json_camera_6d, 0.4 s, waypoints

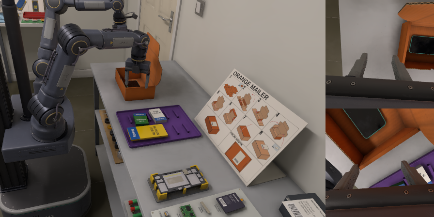R -127 -121 1252, -12 82 55, 98 18 -7, 88. L -226 -369 1467, 4 80 60, 35 55 -76, 51. Base. Camera 1479, 12 -83 -54
{"right": {"position": [-0.127, -0.121, 1.252], "rotation": [0.160, -0.534, 0.830, 0.980, 0.184, -0.071], "gripper": 0.088}, "left": {"position": [-0.226, -0.369, 1.467], "rotation": [0.935, -0.239, 0.260, 0.351, 0.547, -0.760], "gripper": 0.051}, "base": [0.000, 0.000, 0.000]}

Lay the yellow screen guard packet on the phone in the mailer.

{"right": {"position": [-0.109, -0.053, 1.156], "rotation": [0.581, -0.396, 0.711, 0.806, 0.399, -0.437], "gripper": 0.095}, "left": {"position": [-0.226, -0.369, 1.466], "rotation": [0.935, -0.240, 0.260, 0.351, 0.547, -0.760], "gripper": 0.051}, "base": [0.000, 0.000, 0.000]}
